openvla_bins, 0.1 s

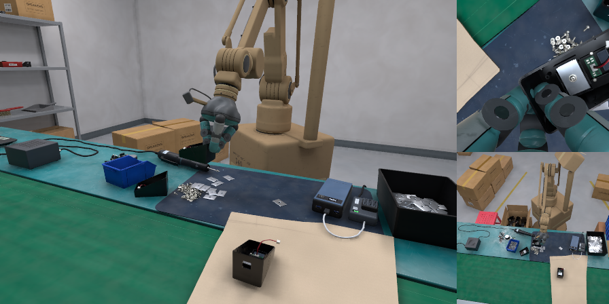R -36 -17 666, -22 97 -6, -7 4 100, 0, tips 0 -9 119, 10 6 120, -7 4 118. Camera 342, 2 -95 -32

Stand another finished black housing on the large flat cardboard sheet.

141 133 115 128 124 126 0 128 128 128 128 128 128 128 128 128
